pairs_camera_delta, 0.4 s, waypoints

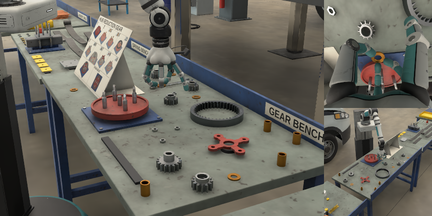R -2 -82 1558, 2 93 36, -58 30 -76, 28, tips 0 -22 133, 89 -29 145, 13 18 133, -13 18 132, -89 -29 145. Base. Camera 584, -2 -93 -37

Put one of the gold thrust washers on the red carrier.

position x=-36 y=-20 z=-27 rotation rx=+0.1 ry=+8.6 rz=+3.4 grip=-15 thumb thumb_x=+0 thumb_y=+6 thumb_z=-4 index index_x=+0 index_y=+0 index_z=+0 middle middle_x=-4 middle_y=-5 middle_z=-3 ring ring_x=+4 ring_y=-5 ring_z=-4 little little_x=+0 little_y=+0 little_z=+0 | base forward=+0 left=+0 turn_left=+0.0
